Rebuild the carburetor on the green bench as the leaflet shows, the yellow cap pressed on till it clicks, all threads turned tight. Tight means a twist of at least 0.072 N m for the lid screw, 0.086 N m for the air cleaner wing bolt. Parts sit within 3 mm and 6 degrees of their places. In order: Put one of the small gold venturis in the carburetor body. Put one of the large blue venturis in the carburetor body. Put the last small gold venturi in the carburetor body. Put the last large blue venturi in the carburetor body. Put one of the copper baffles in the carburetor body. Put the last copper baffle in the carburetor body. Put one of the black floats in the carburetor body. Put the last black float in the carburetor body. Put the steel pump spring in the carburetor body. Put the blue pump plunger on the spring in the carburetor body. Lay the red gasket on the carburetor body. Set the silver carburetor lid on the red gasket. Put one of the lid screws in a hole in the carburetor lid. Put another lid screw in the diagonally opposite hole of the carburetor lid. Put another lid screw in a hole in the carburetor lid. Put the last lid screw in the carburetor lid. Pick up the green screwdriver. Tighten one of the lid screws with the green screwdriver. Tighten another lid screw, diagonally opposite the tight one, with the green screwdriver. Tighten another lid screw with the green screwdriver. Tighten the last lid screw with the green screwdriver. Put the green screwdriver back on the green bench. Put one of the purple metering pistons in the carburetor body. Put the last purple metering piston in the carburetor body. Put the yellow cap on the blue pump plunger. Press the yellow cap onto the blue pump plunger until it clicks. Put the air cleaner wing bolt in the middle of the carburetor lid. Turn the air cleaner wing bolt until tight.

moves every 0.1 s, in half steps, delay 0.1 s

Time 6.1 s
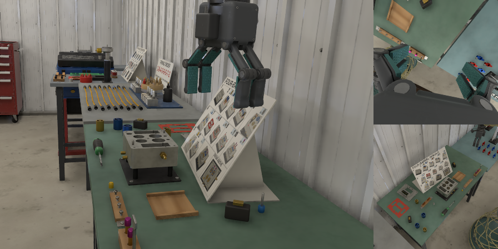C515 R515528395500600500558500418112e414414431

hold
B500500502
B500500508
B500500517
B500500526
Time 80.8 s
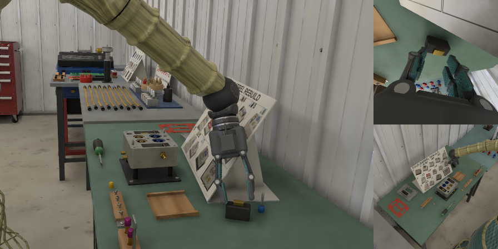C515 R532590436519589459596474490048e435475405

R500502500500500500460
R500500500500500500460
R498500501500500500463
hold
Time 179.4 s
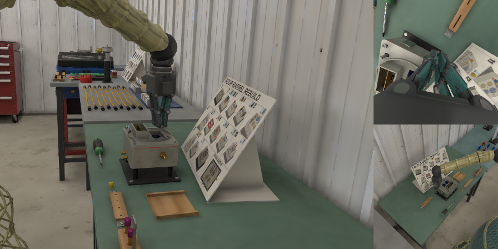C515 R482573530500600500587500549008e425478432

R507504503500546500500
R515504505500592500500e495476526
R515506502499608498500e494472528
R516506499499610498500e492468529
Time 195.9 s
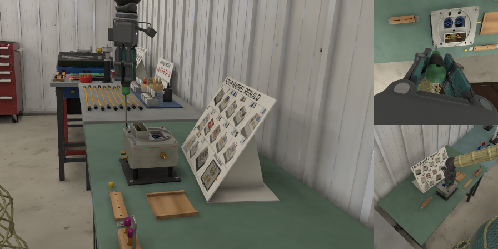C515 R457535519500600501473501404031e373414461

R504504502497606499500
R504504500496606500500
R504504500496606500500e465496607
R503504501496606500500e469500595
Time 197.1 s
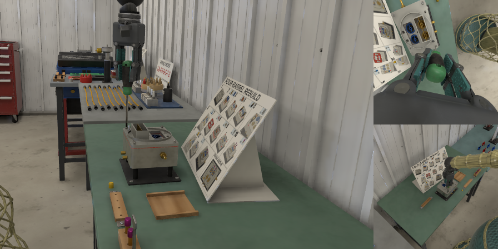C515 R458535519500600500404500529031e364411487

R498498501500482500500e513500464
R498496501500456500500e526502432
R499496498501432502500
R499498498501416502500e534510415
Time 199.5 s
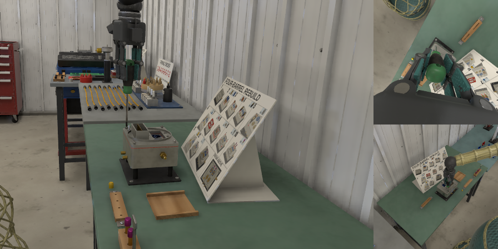C515 R459535518500600500566500575031e408459412

R499502503501408502500e519542486
R499504503501450502500
R501508502500502500500
R498504501500558500500e490476506
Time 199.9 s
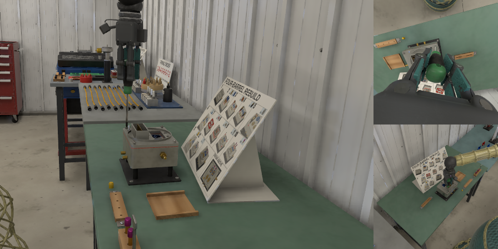C515 R459535518499600500521500598031e410464411

R497504499499594498500e481462512
R497504499499606498500
R499504498500608500500e474450519
R499504498500610500500e475450520
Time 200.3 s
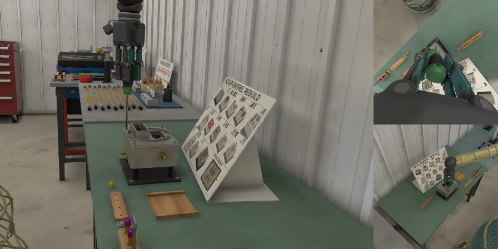C515 R459536518500600500577500563031e405455414

R499504498499612498500e472448527
R497504499497614499500
R496504500497614499500e467442542
R497504499498614501500
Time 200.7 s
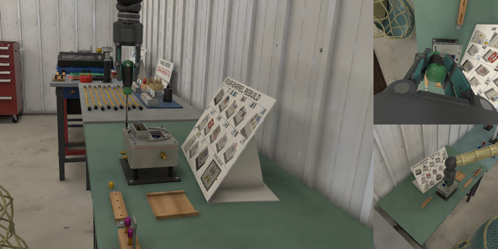C515 R458535518500600501599500484031e398443420

R496504498498616501500e465442550
R497504499498618501500
R497504502497618502500e461440569
R498504504497620502500e461442577
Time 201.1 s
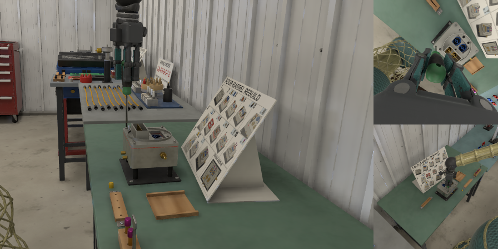C515 R458535518500600501551501414031e390430432

R500504504497618499500e458446580
R500504504497608499500e467460568
R501504502497598499500e473468562
R501504502497592499500
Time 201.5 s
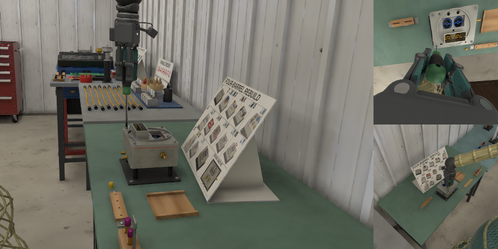C515 R457535519500600501470501405031e382421445

R501506502496600500500e463466584
R501506502496612500500
R501506502496618500500e456472607
R503506501497618502500
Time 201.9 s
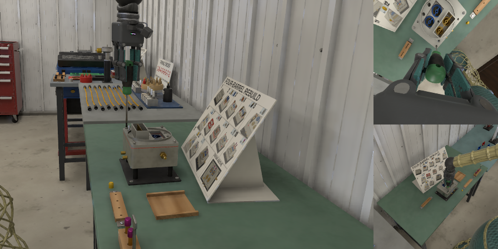C515 R458535519500600501411501455031e373413464

R502506499497618502500
R502506499497610502500e464492608
R500506500497568499500
R500506500497524499500
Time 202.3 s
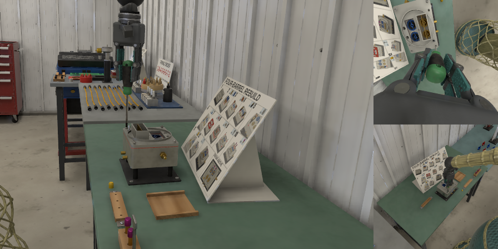C515 R459535519500600501406500534031e365411483

hold
hold
R499500503498492501500e506500487
R498498504498480501500e511500469
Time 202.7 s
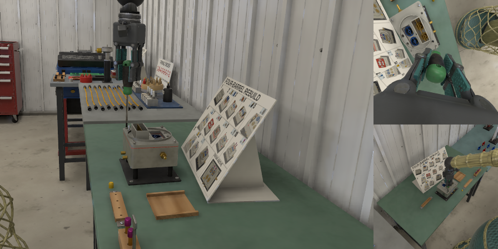C515 R459535519500600501408500538031e366411483

R497496502500444500500e522504437
R496496500503406501500
R496498498501388502500e542516398
R497500499501386502500
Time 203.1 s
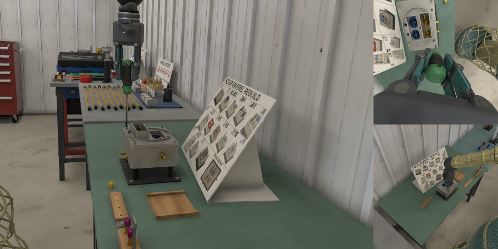C515 R458535519500600500401500488031e372413466

R496500500501386502500e545530401
R497498499501386502500
R498498497501386502500e546542408
R498500497501386502500
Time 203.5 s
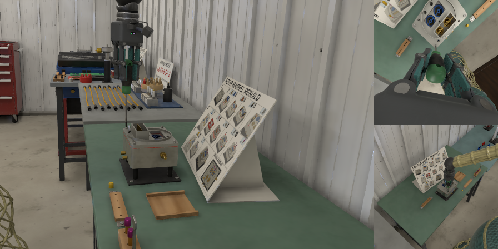C515 R457535519500600500445500416031e382421446

R501500497501386502500e545550418
R501498497501386502500
R501500497501386502500e544558430
R501500497501388502500
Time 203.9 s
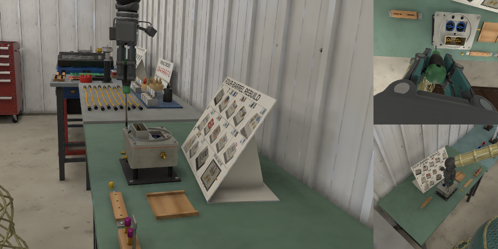C515 R457535518500600500528500404031e391432429

R503500498501386502500e541560444
R504498500503386501500
R504500500501386502500e536562456
R503500501501386502500
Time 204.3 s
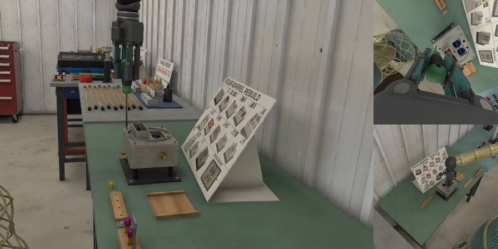C515 R458535517500600500591500458031e399445418

R504500502501388502500e534560467
R502500503501390502500
R502502503500392500500e528554478
R502500503502392499500
